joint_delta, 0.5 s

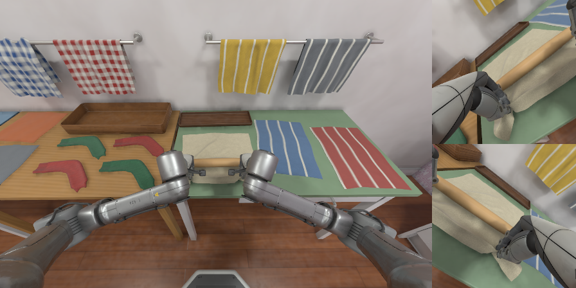R joints 27 33 -53 128 9 -98 68, 518 -117 843, -3 0 -100, 100 0 -3, 0, tips 17 44 135, 26 56 136, 7 57 136, -11 52 132. L joints 29 35 -57 128 11 -97 71, 516 110 840, -4 0 -100, -100 1 4, 0, tips 18 -45 134, 23 -60 134, 8 -55 136, -11 -53 132. Torso joints 727. Base. Head 0 46. Camera 135 0 1427, 70 0 -72, 0 -100 0

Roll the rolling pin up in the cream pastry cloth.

R556484554469616448477500t505539479i493479490m499487493r500500500 L555486560467622459475500t504465482i499517493m497514493r500501500 B500500500
